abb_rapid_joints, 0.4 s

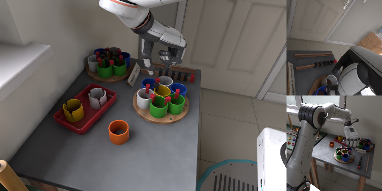R joints -4 26 83 -73 124 91, 576 -87 103, -4 -5 -100, -61 -79 6, 23, tips 21 35 177, 22 97 178, 9 62 103, -14 56 92, -30 54 83. Torso joints 309. Base. Camera 432 476 493, 25 -70 -67, -93 -37 5
MoveAbsJ [-4.1,26.0,82.5,-72.6,124.3,90.7], vmax, fine, tool0;
g_MoveTo 23.1;
Set_thumb [20.7,35.4,177.0];
Set_index [21.6,97.3,177.9];
Set_middle [8.9,62.4,103.4];
Set_ring [-13.9,56.0,91.8];
Set_little [-30.2,54.3,83.1];
Set_torso [308.5];
Set_base [0.0,0.0,0.0];

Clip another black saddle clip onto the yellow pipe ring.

MoveAbsJ [-1.4,20.6,90.9,-70.6,106.2,86.8], vmax, fine, tool0;
g_MoveTo 23.2;
Set_thumb [20.9,35.4,177.0];
Set_index [20.8,97.5,177.9];
Set_middle [8.7,62.8,104.7];
Set_ring [-13.9,56.5,93.2];
Set_little [-30.1,55.2,84.7];
Set_base [-0.1,0.0,0.0];
